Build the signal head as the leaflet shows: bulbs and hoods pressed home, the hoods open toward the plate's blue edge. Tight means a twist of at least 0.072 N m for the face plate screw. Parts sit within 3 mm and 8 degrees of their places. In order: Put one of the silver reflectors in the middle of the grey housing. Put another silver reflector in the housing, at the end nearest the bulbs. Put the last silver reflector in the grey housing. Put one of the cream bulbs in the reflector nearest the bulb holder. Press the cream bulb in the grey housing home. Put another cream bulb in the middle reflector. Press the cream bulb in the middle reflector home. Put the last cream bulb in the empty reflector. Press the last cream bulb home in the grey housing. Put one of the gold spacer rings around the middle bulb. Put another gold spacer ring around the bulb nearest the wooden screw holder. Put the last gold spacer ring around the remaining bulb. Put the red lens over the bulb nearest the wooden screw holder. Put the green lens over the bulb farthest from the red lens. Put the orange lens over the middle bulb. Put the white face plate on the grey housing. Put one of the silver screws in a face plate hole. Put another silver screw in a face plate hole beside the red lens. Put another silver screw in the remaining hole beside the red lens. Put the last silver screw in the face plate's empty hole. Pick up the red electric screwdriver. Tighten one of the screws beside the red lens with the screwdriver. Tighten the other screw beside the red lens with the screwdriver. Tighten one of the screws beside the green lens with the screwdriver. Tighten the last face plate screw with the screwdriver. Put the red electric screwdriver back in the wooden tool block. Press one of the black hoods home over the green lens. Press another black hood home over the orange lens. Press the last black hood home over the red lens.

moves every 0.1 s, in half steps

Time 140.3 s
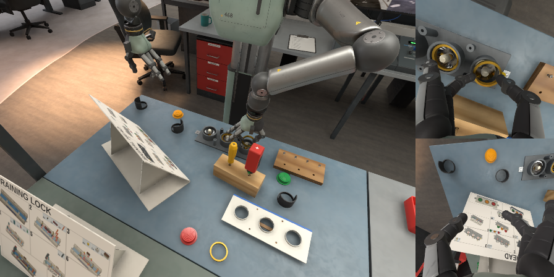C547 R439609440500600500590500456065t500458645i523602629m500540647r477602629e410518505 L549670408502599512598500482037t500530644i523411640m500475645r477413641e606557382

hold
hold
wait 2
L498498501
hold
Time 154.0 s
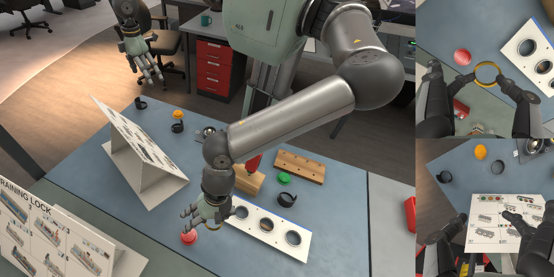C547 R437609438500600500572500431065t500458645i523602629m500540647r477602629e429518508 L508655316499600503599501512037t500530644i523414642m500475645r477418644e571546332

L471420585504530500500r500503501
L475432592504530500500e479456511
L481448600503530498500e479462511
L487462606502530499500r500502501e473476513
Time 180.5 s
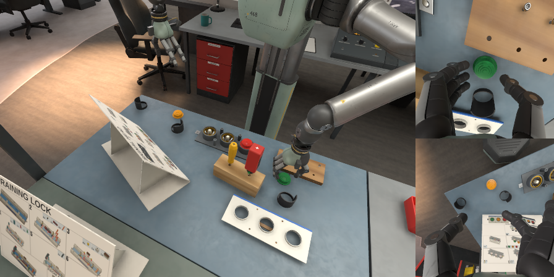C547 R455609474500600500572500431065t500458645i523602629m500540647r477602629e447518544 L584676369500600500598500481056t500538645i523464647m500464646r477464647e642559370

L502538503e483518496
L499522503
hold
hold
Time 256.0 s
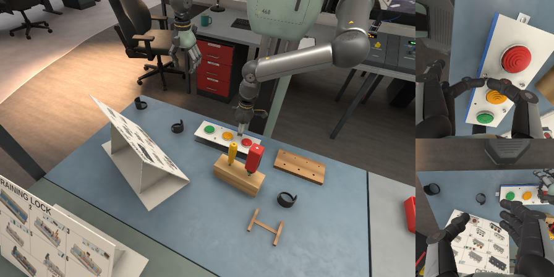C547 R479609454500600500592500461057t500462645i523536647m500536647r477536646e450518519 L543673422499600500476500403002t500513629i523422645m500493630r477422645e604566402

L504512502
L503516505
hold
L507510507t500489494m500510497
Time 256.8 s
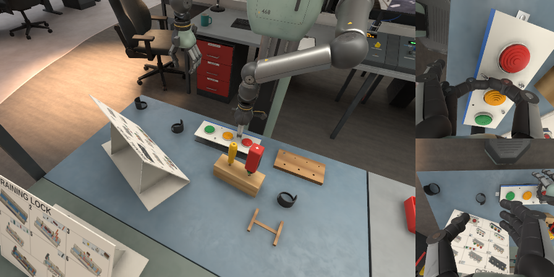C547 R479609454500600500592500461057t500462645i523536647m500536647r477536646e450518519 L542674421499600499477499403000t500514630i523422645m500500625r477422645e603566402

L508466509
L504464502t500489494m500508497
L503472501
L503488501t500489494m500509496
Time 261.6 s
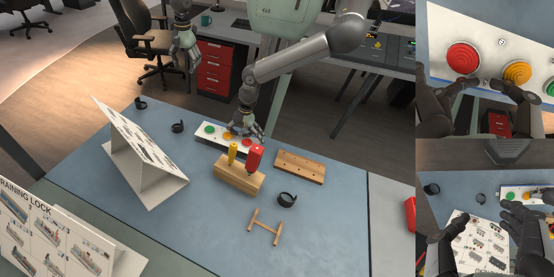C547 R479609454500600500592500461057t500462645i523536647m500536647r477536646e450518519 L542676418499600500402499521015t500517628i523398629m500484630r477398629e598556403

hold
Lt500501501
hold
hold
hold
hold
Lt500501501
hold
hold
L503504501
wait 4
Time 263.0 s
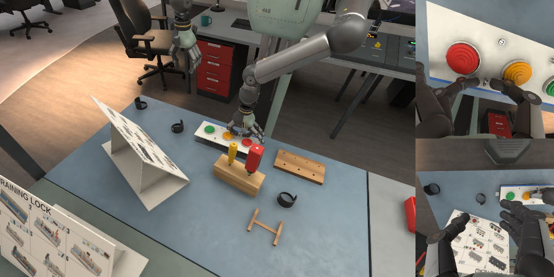C547 R479609454500600500592500461057t500462645i523536647m500536647r477536646e450518518 L542676418499600500402499522015t500517629i523398629m500484630r477398629e598556403

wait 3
L504500500
L504494500
L502494496t500502501
L500498493t500501500
L501502494t500499500
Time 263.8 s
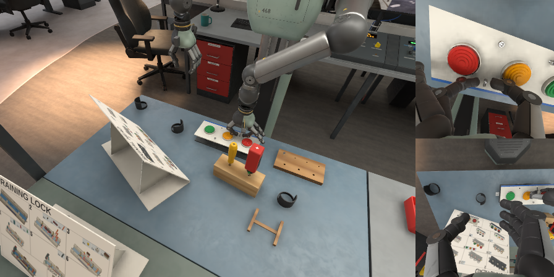C547 R478609454500600500592500461057t500462645i523536647m500536647r477536646e450518519 L542676418500600500402500521016t500518629i523398629m500484630r477398629e598556403

L502506499
hold
hold
hold
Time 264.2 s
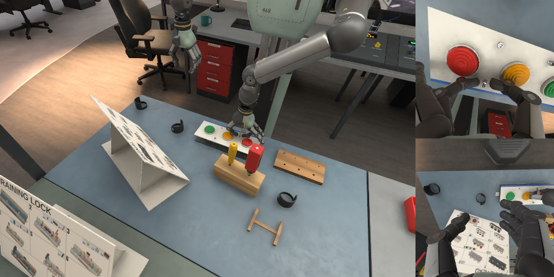C547 R479609454500600500592500461057t500462645i523536647m500536647r477536646e450518518 L542676417499600500402499522015t500517629i523398629m500484630r477398629e598556403

Lt500501500
hold
hold
Lt500501501
hold
L503504498
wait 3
Lt500497501m500503500
Lt500495501m500505500
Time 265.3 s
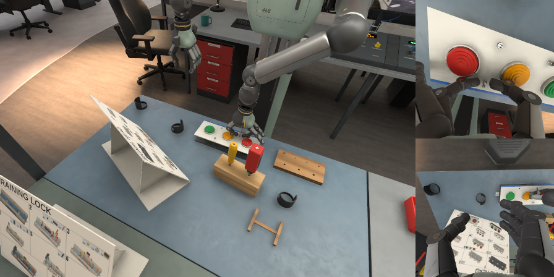C547 R479609454500600500592500461057t500462645i523536647m500536647r477536646e450518518 L542676417499600500402499522013t500516628i523398629m500485630r477398629e598556403

L505504497
Lt500496500m500505500
Lt500496500m500505500
Lm500505500
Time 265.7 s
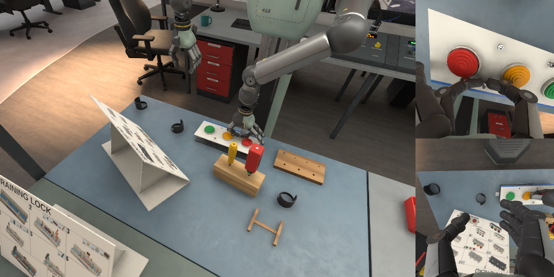C547 R479609454500600500592500461057t500462645i523536647m500536647r477536646e450518518 L542676417499600500402499521003t500512629i523398629m500491631r477398629e598556403

Lt500497500m500505500
Lt500500499i500500501m500502499
Lt500498498i500502502m500504497r500505504
Lt500497498i500506505m500505497r500506505
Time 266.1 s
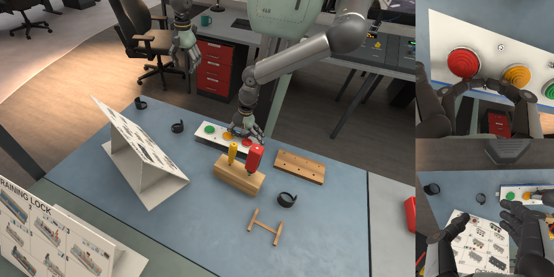C547 R479609454500600500592500461057t500462645i523536647m500536647r477536646e450518518 L542676417499600500402499521000t500511628i523398630m500494629r477400631e598556403

L504502502i500506505m500505497r500506505
Li500506505m500503499r500506505
Lt500497499i500506505m500504498r500506505
Li500507505r500507505
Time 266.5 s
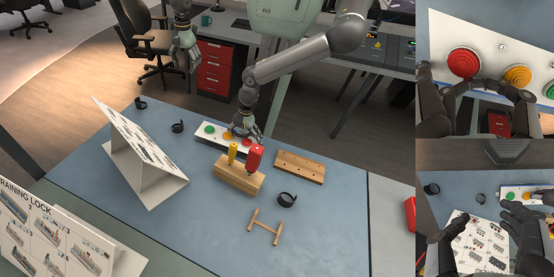C547 R479609454500600500592500461057t500462645i523536647m500536647r477536646e450518518 L542676417500600500402500521000t500509628i523404635m500495629r477406636e598556403

Lr500507504
L501492502i500507505m500503499r500507504
L501474502i500507504m500504498r500507504
L501460502i500507504r500507504
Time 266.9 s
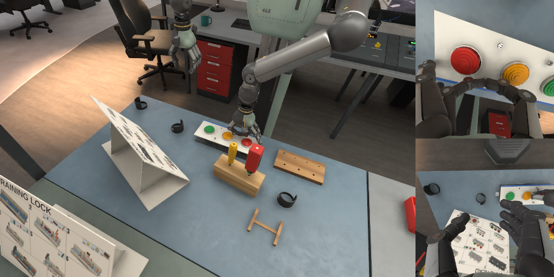C547 R478609454500600500592500461057t500462645i523536647m500536647r477536646e450518519 L542673417500600500402500521000t500509628i523411640m500495629r477415642e598555403

L503456501i500507504r500507504
L503454501i500507504
L503456501i500507504r500503501
L503468501t500499500i500504502m500501500r500501500
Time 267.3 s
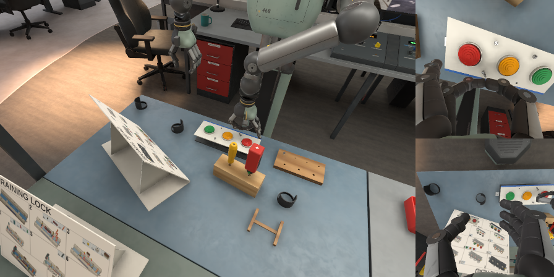C547 R479609454500600500592500461057t500462645i523536647m500536647r477536646e450518519 L542664417500600500402500521000t500509628i523419644m500495629r477421645e600548402

L503484501i500498499r500495497
Li500494496r500492496
Li500492496m500502499r500491495
Li500494496r500493496
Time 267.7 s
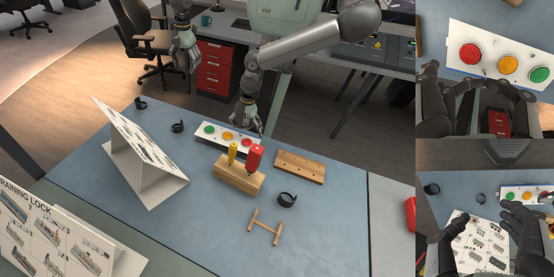C547 R478609454500600500592500461057t500462645i523536647m500536647r477536646e450518519 L542663417500600500402500521000t500509628i523413640m500495630r477413641e600547402

L504504502500494500500i500495497m500501499r500495497
L506516506500484500500t500503500i500493495m500497500r500492495
L505524508500474500500t500507501i500489492m500492501r500489492
L506528510500470500500t500508501i500489492m500490501r500488491
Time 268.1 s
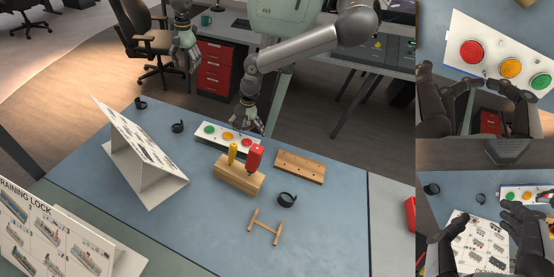C547 R479609454500600500592500461057t500462645i523536647m500536647r477536646e450518519 L543667418500600500400500507005t500513629i523404634m500490630r477404634e600550402

L505530508500470500500i500492494
L504530507500470500500i500495496
L504528507500472500500
L503528505500472500500t500501500
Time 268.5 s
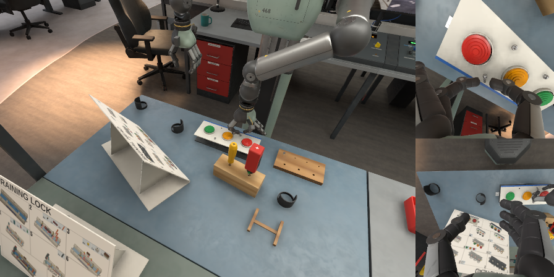C547 R479609454500600500592500461057t500462645i523536647m500536647r477536646e450518519 L543674419500600500401500485015t500517629i523398630m500484631r477397629e600557402

L502522503501478502500
hold
L504500500500498500500
hold
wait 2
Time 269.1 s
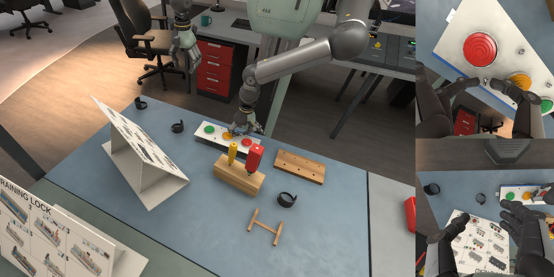C547 R479609454500600500592500461057t500462645i523536647m500536647r477536646e450518519 L543676420500600500403500478015t500518629i523398629m500484631r477397629e601560403

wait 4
L500502500
L500506500
L501510502e490504504
L501512502
hold
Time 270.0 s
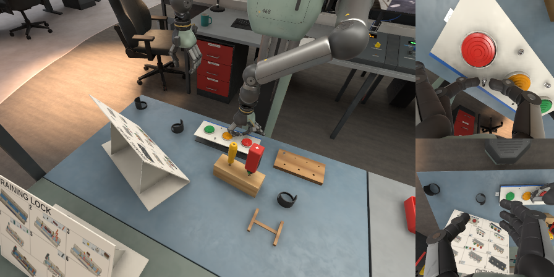C547 R479609454500600500592500461057t500462645i523536647m500536647r477536646e450518519 L543676419499600500403499478014t500516628i523398629m500484631r477397629e600560403

L504510502501500497500t500502502
Lt500503502
L504510502
Lt500504503
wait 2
Lt500504503
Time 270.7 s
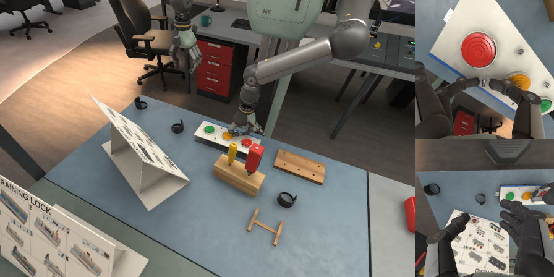C547 R479609454500600500592500461057t500462645i523536647m500536647r477536646e450518519 L543676419498600500403498477014t500516628i523398629m500484631r477397629e601560402

Lt500505503
Lt500501503m500502500
L503504501t500499501m500502499
L503500501501500497500t500497499i500504503m500505497r500503502
L504498502497500507500t500496498i500506505m500506497r500507506
L505496504496500517500i500506505
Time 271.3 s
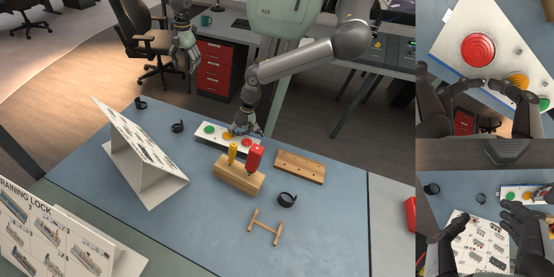C547 R478609454500600500592500461057t500462645i523536647m500536647r477536646e450518519 L543676419494600498403494478007t500514627i523402633m500489628r477401632e602560402

L505496504497500514500t500497499i500506505r500506505
L504498502499500506500t500501502i500495496m500497503r500495496
L503502501t500502502m500496503
L501504502
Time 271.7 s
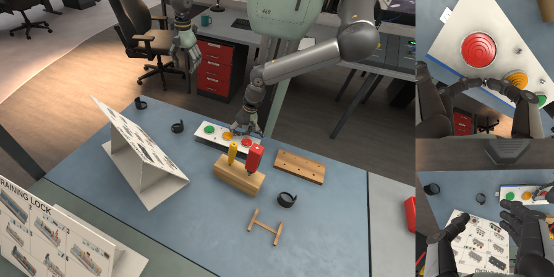C547 R479609454500600500592500461057t500462645i523536647m500536647r477536646e450518519 L543676420490599497403490478008t500514629i523399631m500488630r477399631e606560400

L501504502
L503504501
hold
L503502501
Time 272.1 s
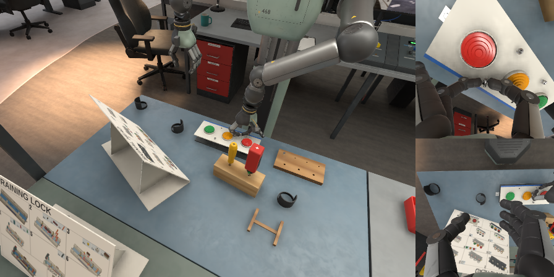C547 R479609454500600500592500461057t500462645i523536647m500536647r477536646e450518519 L543677420490599498403490478009t500514629i523398630m500488630r477399630e606560400

L503502501
hold
hold
hold
Lm500498502
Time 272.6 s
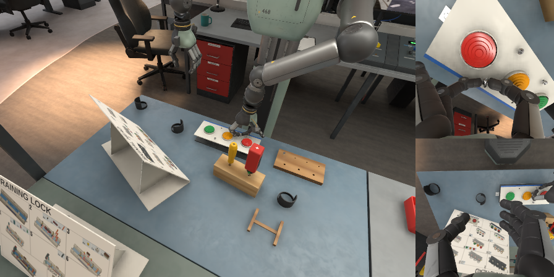C547 R479609454500600500592500461057t500462645i523536647m500536647r477536646e450518519 L543677420490599498403490478009t500515629i523398630m500488630r477398630e606561400

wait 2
Lt500499500m500499502
Lt500495500m500503501
Lm500504501
Lt500495500m500504501
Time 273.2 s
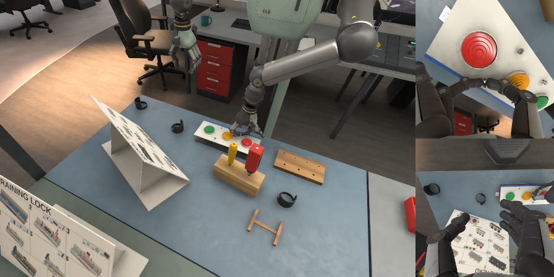C547 R479609454500600500592500461057t500462645i523536647m500536647r477536646e450518519 L543677420490599498403490478004t500512629i523398630m500490630r477398630e606561400

Lt500500499m500501500
Lt500499498i500501501m500503498r500501501
Lt500498498i500505504m500504498r500504503
Lt500497498i500506505r500506505
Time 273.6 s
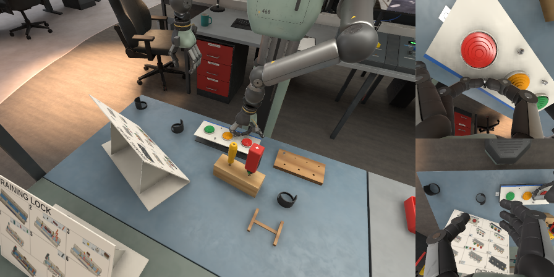C547 R479609454500600500592500461057t500462645i523536647m500536647r477536646e450518519 L543677420490599498403490478003t500512628i523399631m500490629r477400631e606561400

Li500506505r500506505
Li500506505r500506505
Li500506504
Li500503502r500502501
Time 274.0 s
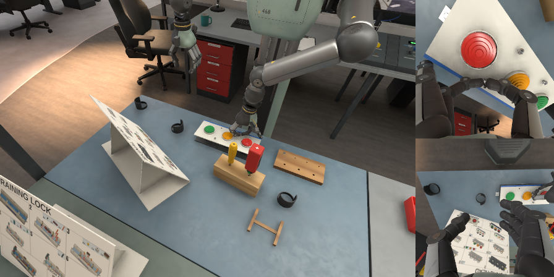C547 R479609454500600500592500461057t500462645i523536647m500536647r477536646e450518519 L543677420490599498403490478003t500511628i523406637m500491629r477407637e606561400

L503488501501500497500
L503472501501500494500i500503502
L500460500502500492500
L501458502502500492500t500497499i500505503m500506497r500498499
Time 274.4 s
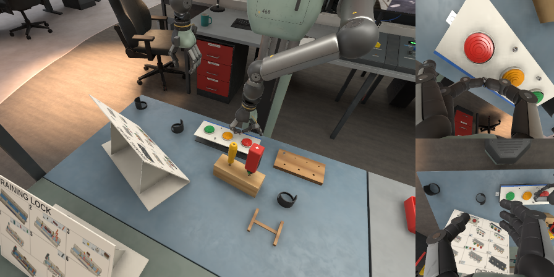C547 R479609454500600500592500461057t500462645i523536647m500536647r477536646e450518519 L543671419495600499403494477003t500511628i523410639m500490630r477411640e604557401

L501458502502500492500i500505503r500498499
L501464502502500492500i500505503r500499499
L503476501501500494500i500505503
L503490501501500497500
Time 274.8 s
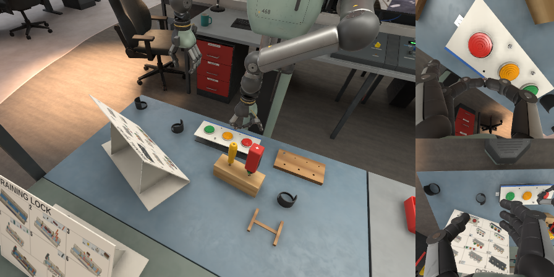C547 R478609454500600500592500461057t500462645i523536647m500536647r477536646e450518519 L543665420500600500403499477003t500511629i523416643m500491630r477413642e602552401

L503498501
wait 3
Li500502501r500497498
L503498501
hold
hold
L503488501
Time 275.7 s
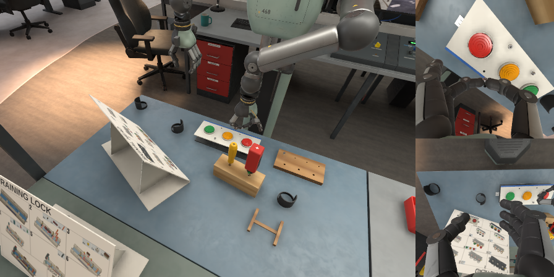C547 R479609454500600500592500461057t500462645i523536647m500536647r477536646e450518519 L543665420500600500403500477003t500511629i523419644m500491630r477415643e602552401

L503472501
L503464501
L504466502
L503476501
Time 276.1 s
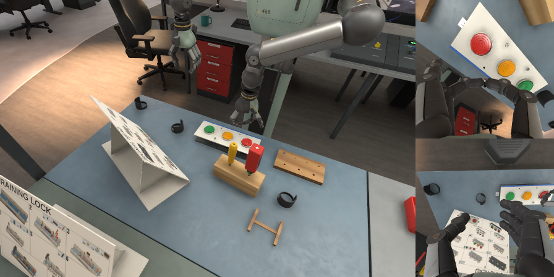C547 R479609454500600500592500461057t500462645i523536647m500536647r477536646e450518519 L543658420500600500403500477003t500511629i523419644m500491630r477415643e603548401

hold
hold
hold
B499496500
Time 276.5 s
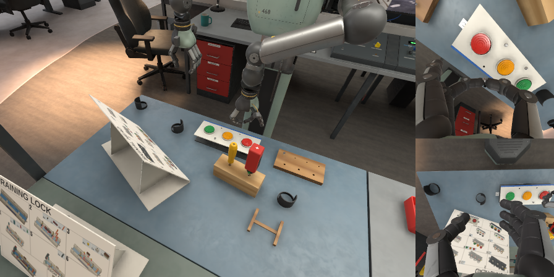C547 R478609454500600500592500461057t500462645i523536647m500536647r477536646e450518519 L543657420500600500403500477003t500511629i523419644m500491630r477415643e604548401

B497486500
B494472500
B492461500
B491452500
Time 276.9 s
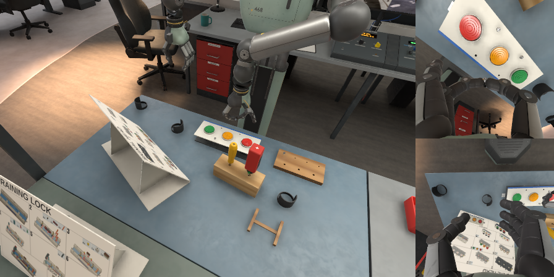C547 R469609462500600500592500461057t500462645i523536647m500536647r477536646e441518526 L533657428499600500403499477003t500511629i523419644m500491630r477415643e595548407

B489446500
B489444500
B489446500
B490450500
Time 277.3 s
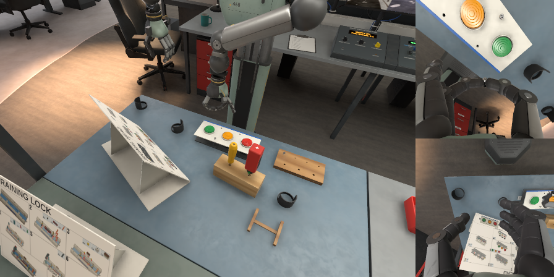C547 R447609478500600500592500461057t500462645i523536647m500536647r477536646e422518540 L512657443500600500403500477003t500511629i523419644m500491630r477415643e575548422

B491458500
B494468500
B496479500
hold
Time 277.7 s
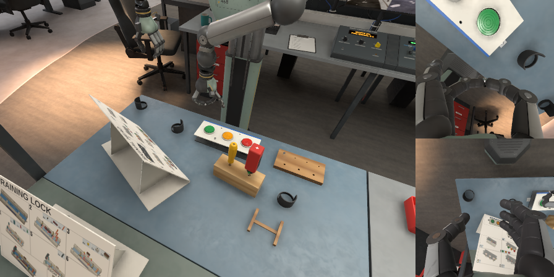C547 R437609485500600500592500461057t500462645i523536647m500536647r477536646e410518549 L502657451500600500403500477003t500511629i523419644m500491630r477415643e563548431

hold
hold
hold
hold
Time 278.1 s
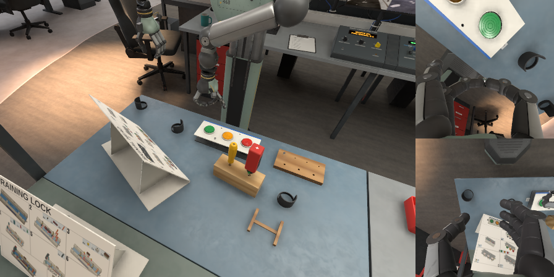C547 R439609484500600500592500461057t500462645i523536647m500536647r477536646e410518549 L503658450499600500403499477003t500511629i523419644m500491630r477415643e563548431

hold
hold
hold
hold
